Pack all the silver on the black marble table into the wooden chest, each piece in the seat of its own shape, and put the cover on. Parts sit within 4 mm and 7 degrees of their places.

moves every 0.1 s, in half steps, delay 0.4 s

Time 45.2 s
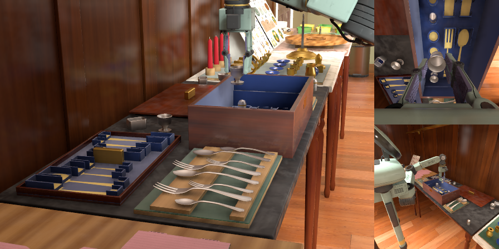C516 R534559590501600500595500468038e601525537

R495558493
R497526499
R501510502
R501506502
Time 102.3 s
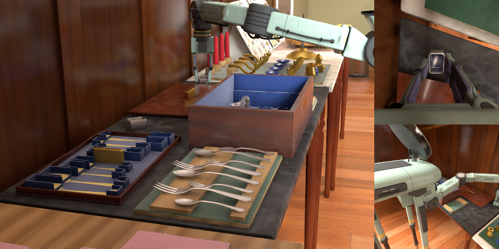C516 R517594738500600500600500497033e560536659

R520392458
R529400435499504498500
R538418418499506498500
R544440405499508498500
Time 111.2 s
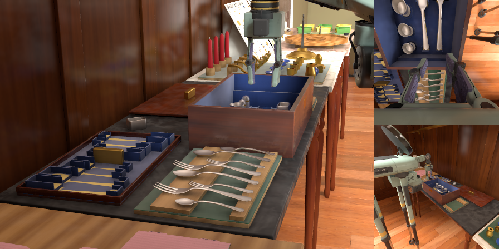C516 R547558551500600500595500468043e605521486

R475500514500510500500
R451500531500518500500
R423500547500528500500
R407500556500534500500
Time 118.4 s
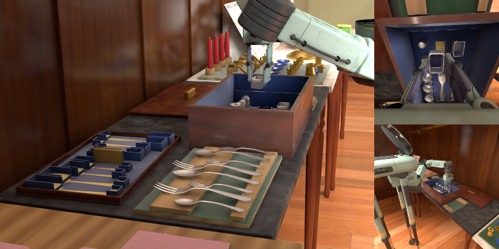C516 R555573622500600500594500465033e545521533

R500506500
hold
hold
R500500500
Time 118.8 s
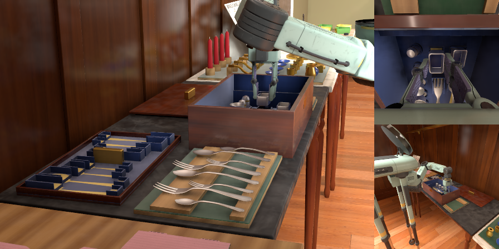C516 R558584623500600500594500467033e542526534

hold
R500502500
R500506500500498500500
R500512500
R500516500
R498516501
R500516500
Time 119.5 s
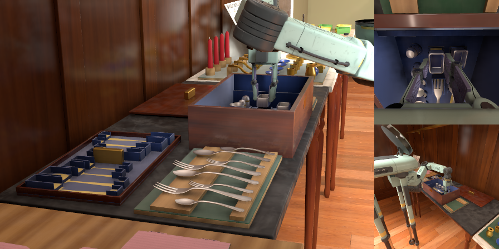C516 R558585623500600500594500467033e542526534

R500514500
R500508500
hold
hold
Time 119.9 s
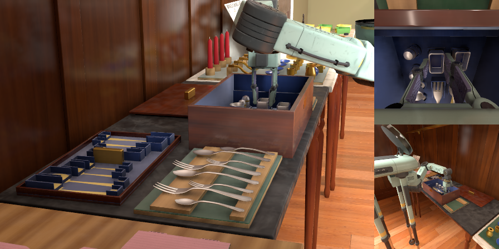C516 R558588623500600500595500468033e542528534

R500500500500500500510
R500500500500500500509
hold
hold
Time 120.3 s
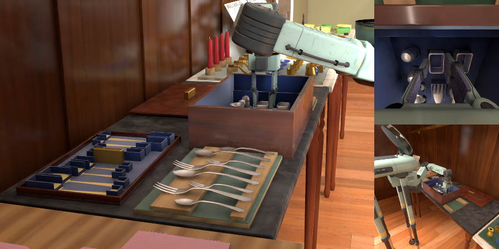C516 R558590623500600500595500468033e542528534

hold
hold
R497468499
R491434492500496500485
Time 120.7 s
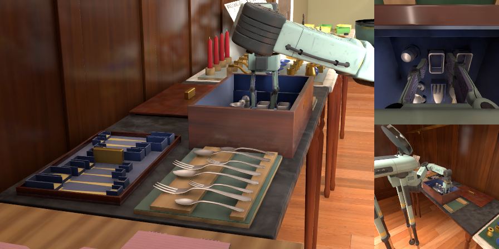C516 R558590623500600500595500468043e542528534

R476410478500488500500
R460404461498480501500
R436420439498470501500
R417446422500462500500
R408476412499458498500
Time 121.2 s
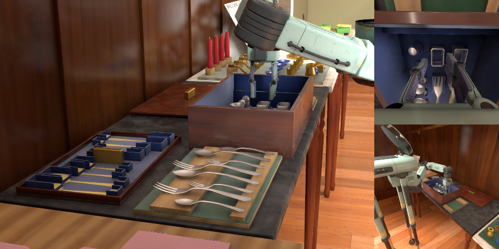C516 R556581622500600500595500470039e543526533

R402492408497454499500
R405498409498454501500
R405500409499456503500
R404502407499456503500
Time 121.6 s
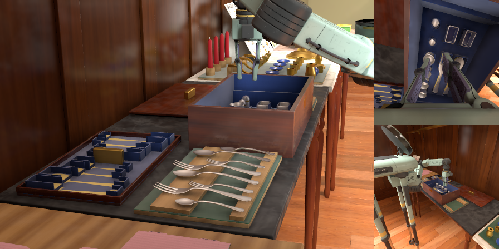C516 R542566608500600501600500493028e551521521

R402502408498454501500
R402500408498454501500
R402500406499454503500
R405502409499454503500
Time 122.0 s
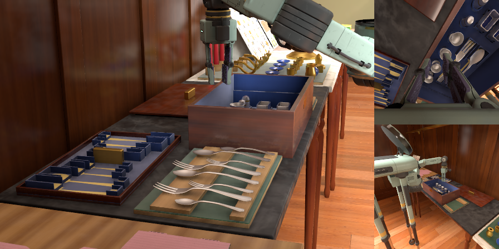C516 R521565589500600500597500526027e559524510

R405502409498454501500
R402502408499454503500
R403500410499456503500
R402500408499454503500
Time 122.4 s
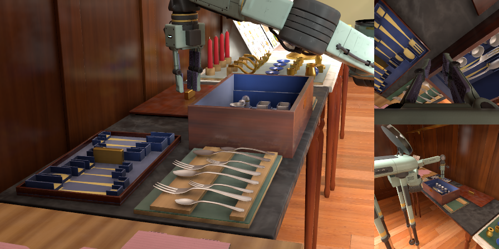C516 R503565571501600500585499553028e562525507

R405504409497454503500
R405520409497456503500
R412540418496460501500
R436564441498470501500
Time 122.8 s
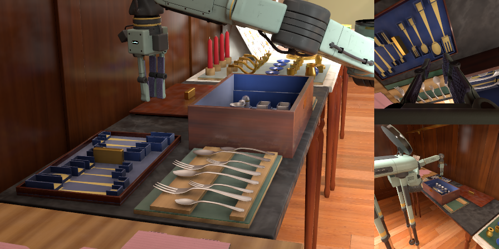C516 R479565549501600501559498581028e559525510

R464578468497482503500
R482560485
R492528494
R497510499
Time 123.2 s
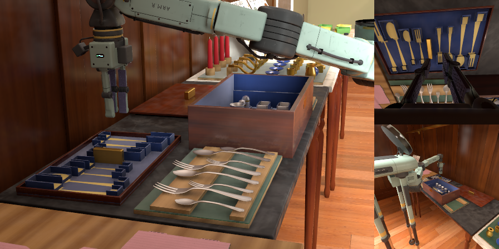C516 R462569533501600501534499594028e549529521

R500506500
hold
hold
hold
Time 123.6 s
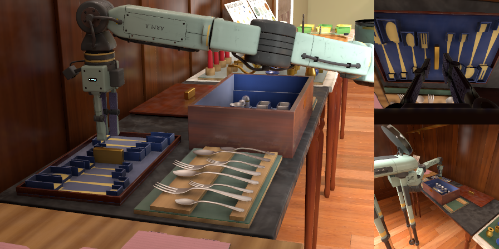C516 R457581529500600500526500596028e546535522

R504520499502502499500
R506538500
R504548499500502500500
R502544499
R500536500
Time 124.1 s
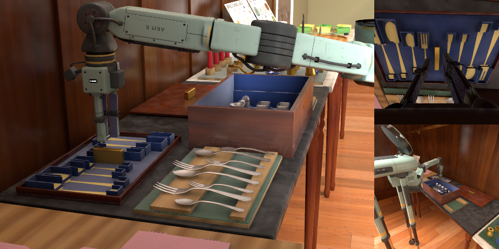C516 R457581529500600500527500596027e546535521

R500526500
R500512500
R500504500
hold
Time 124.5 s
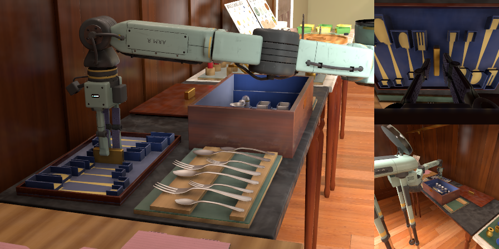C516 R458590528500600500528500596028e547539518

R500500500500500500473
hold
hold
hold
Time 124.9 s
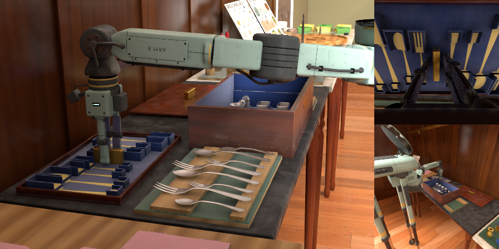C516 R458594529500600500528500596027e547541517

R500500500
hold
hold
hold
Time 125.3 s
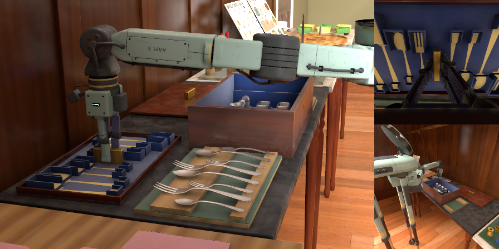C516 R458594529500600500528500596014e547541517

hold
hold
R500486500
R500468500
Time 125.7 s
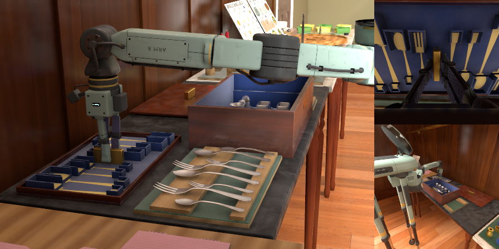C516 R458594529500600500528500596014e547541517

R500436500
R503412501
R506400506
R516406511
R530414522
R546422531
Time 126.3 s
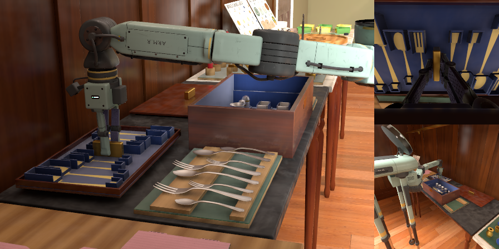C516 R458588528500600500528500596014e547538518

R560442541500502500500
R571460550
R576478553
R579490554
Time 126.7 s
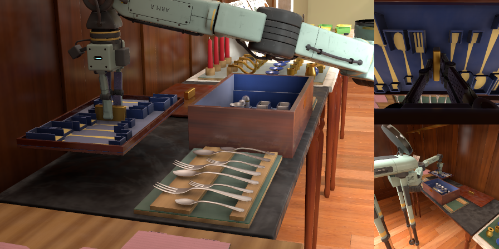C516 R462568531500600500528500596014e549528520

R579496554501502497500
R580498556
R582498557
R582498557501502497500
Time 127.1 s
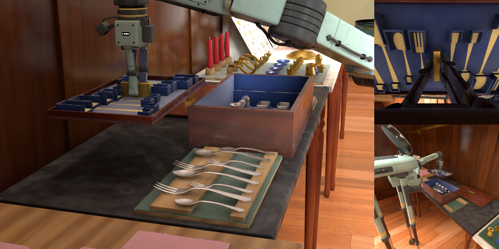C516 R476559541499600499528501596014e559521512

R582498557
R580498558
R578498557502502499500
R580498556e514500491
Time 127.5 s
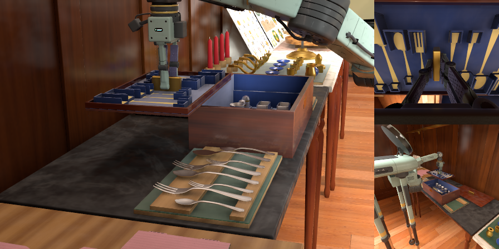C516 R493559553499600499529501596014e567519505

R580498556e497520491
R579498554501502497500e492518494
R578498557
R580498556
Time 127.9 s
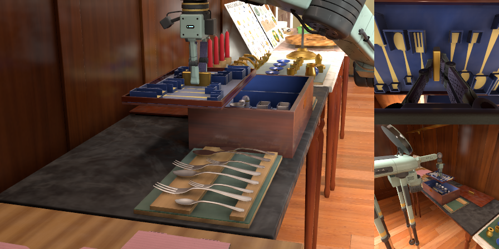C516 R511559565499600499530501595014e573516502

R580496556
R578498557502502499500e487498511
R571510550e470518512
R558520542501502497500e474514511
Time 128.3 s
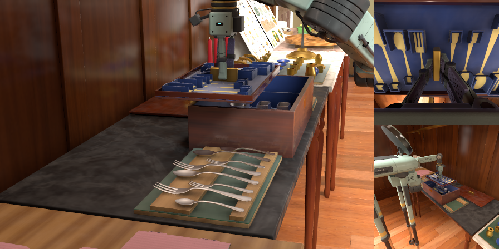C516 R526559575499600499531501595014e573517501

R536520526501502497500
R512512511
R501506502
R500504500
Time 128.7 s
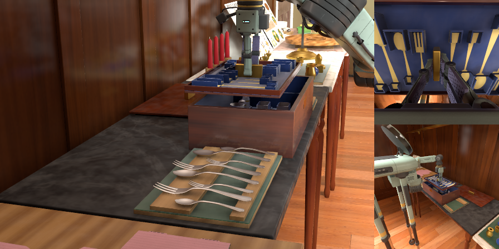C516 R544559588499600499531501595014e571516504

hold
hold
hold
R501504502
